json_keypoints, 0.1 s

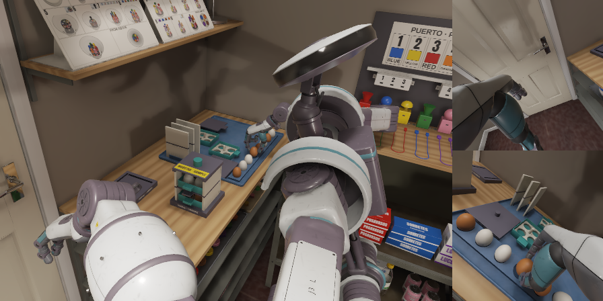R 361 -661 59, 0 0 -100, 100 -2 0, 19, tips 22 30 153, 23 84 155, 9 55 81. L 547 417 304, 1 0 -100, -100 -1 -1, 119, tips 22 14 152, 30 -130 154, 6 -130 154. Base. Camera 99 837 931, 23 -83 -51, -95 -29 5
{"right": {"points": [360.7, -660.6, 179.3, 341.5, -660.6, 59.2, 380.5, -661.4, 59.3], "thumb": [21.5, 29.7, 153.1], "index": [23.2, 83.5, 155.0], "middle": [8.9, 54.8, 81.3]}, "left": {"points": [545.9, 416.7, 424.3, 477.7, 416.5, 303.6, 616.7, 417.4, 305.1], "thumb": [21.5, 13.6, 151.9], "index": [29.9, -129.6, 153.6], "middle": [5.8, -130.2, 154.5]}, "base": [0.0, 0.0, 0.000]}

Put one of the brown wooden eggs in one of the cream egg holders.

{"right": {"points": [393.1, -662.7, 203.3, 381.2, -664.0, 83.3, 405.6, -662.1, 83.3], "thumb": [22.5, 40.3, 151.2], "index": [24.7, 73.7, 152.6], "middle": [8.9, 54.8, 79.3]}, "left": {"points": [545.9, 417.0, 424.3, 477.7, 416.8, 303.6, 616.6, 417.7, 305.0]}, "base": [-0.1, 0.1, 0.000]}
